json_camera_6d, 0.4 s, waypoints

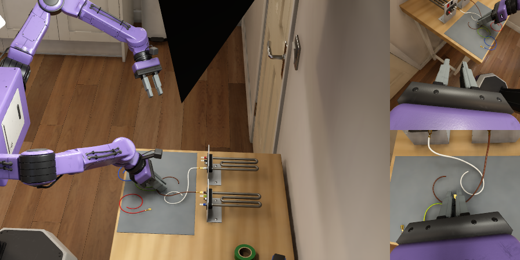R -111 185 1992, 57 56 61, 21 62 -76, 10. L -146 -135 2195, 32 94 -10, -89 26 -37, 28. Camera 2205, 3 -78 -62
{"right": {"position": [-0.111, 0.185, 1.992], "rotation": [0.795, -0.558, -0.236, 0.207, 0.616, -0.760], "gripper": 0.010}, "left": {"position": [-0.146, -0.135, 2.195], "rotation": [0.318, -0.206, -0.925, -0.893, 0.262, -0.366], "gripper": 0.028}}

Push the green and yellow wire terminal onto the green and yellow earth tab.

{"right": {"position": [-0.111, 0.187, 1.994], "rotation": [0.795, -0.559, -0.236, 0.207, 0.616, -0.760], "gripper": 0.010}, "left": {"position": [-0.146, -0.135, 2.195], "rotation": [0.318, -0.206, -0.925, -0.893, 0.262, -0.366], "gripper": 0.028}}
